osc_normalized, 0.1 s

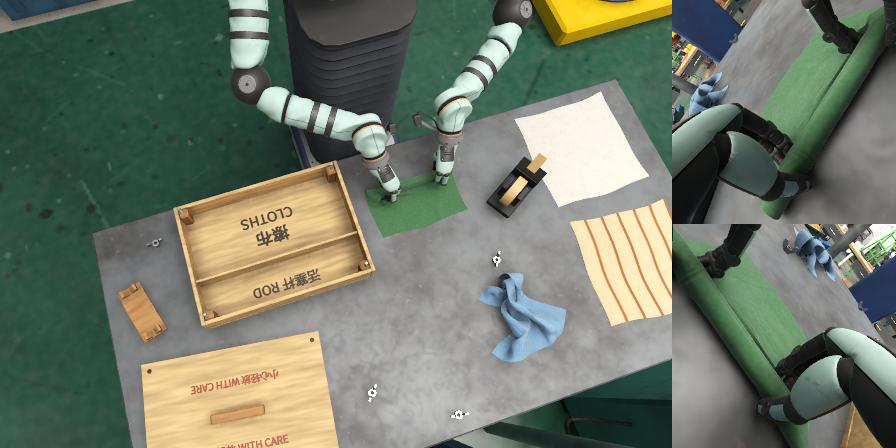R 537 -69 864, 0 0 -100, 97 26 0, 19, tips 13 20 106, 18 53 107, 3 51 106. L 533 71 864, -1 0 -100, -97 26 1, 19, tips 13 -20 105, 18 -54 107, 4 -50 106. Base. Camera 958 -358 2091, -29 10 -95, 31 95 1

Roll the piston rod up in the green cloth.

[0.000, 0.000, 0.000, 0.000, 0.000, 0.000, 0.90, 0.000, 0.000, 0.000, 0.000, 0.000, 0.000, 0.000, 0.000, 0.000, 0.000, 0.000, 0.000, 0.000, 0.000, 0.000, 0.90, 0.000, 0.000, 0.000, 0.000, 0.000, 0.000, 0.000, 0.012, -0.005, 0.000, 0.000, 0.000]
